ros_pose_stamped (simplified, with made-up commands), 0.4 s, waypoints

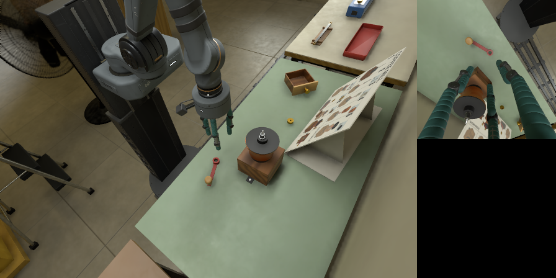R 442 -17 177, 0 -1 -100, -100 -7 0, 65. Base. Camera 754 -335 759, -46 40 -80, 78 61 -15
pose: {position: {x: 0.4422, y: -0.0169, z: 0.1772}, orientation: {x: 0.732, y: -0.682, z: 0.003, w: 0.002}}
gripper: {position: 0.0655}
base: {forward: 0.0000, left: 0.0000, turn_left: 0.000}

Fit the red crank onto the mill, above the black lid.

pose: {position: {x: 0.4204, y: -0.0312, z: 0.1201}, orientation: {x: 0.866, y: -0.500, z: 0.005, w: 0.002}}
